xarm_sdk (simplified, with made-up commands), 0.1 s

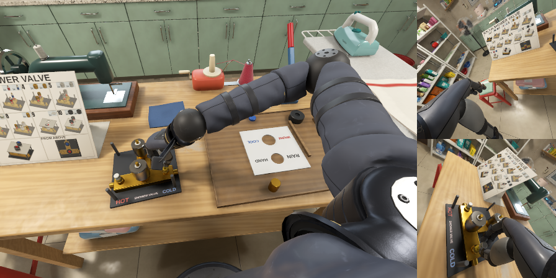R 467 -81 93, 0 0 -100, 85 53 0, 8, tips 15 35 124, 24 59 125, 6 57 125, -10 43 56, -22 42 51. L 291 466 313, 0 0 -100, -98 -18 0, 96, tips 15 12 123, 21 -106 124, 4 -106 125, -13 -107 122, -28 -104 102. Base. Head -30 50. Camera 116 -38 589, 56 -32 -77, -50 -87 0
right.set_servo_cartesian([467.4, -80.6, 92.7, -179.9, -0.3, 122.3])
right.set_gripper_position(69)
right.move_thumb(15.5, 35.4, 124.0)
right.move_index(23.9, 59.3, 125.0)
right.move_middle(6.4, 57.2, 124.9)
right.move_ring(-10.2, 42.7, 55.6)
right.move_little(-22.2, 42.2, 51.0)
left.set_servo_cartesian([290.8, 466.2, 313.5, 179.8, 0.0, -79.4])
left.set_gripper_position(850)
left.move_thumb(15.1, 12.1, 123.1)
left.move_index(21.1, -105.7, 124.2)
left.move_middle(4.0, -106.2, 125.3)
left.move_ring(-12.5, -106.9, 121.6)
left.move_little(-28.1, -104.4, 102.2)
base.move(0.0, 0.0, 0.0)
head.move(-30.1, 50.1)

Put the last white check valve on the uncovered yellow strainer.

right.set_servo_cartesian([467.0, -82.3, 78.3, -180.0, -0.3, 122.3])
right.set_gripper_position(0)
right.move_thumb(15.6, 45.2, 120.9)
right.move_index(22.9, 54.7, 123.4)
right.move_middle(5.9, 52.1, 123.1)
right.move_ring(-10.3, 42.9, 55.3)
right.move_little(-21.6, 41.7, 51.1)
left.set_servo_cartesian([291.1, 466.1, 313.5, 179.8, 0.0, -79.4])
left.move_thumb(15.0, 12.0, 123.1)
